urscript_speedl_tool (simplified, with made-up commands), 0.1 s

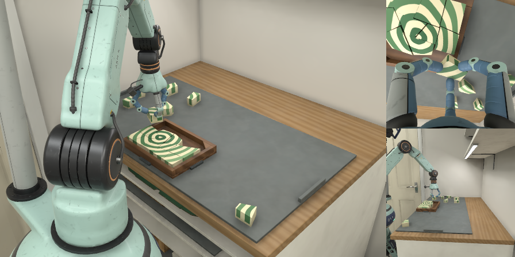R -143 624 1121, 0 100 1, -43 -1 90, 34, tips 0 -25 133, 22 12 133, -22 12 133. Base. Camera 1592, -1 52 85, 100 3 0

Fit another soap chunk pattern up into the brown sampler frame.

speedl(in_tool([-0.021, -0.069, 0.035, 0.01, 0.00, -0.78]), a=5)
rq_move(221)
set_thumb([0.000, 0.000, 0.000])
set_index([0.000, 0.000, 0.000])
set_middle([0.000, 0.000, 0.000])
set_base([0.000, 0.000, 0.00])
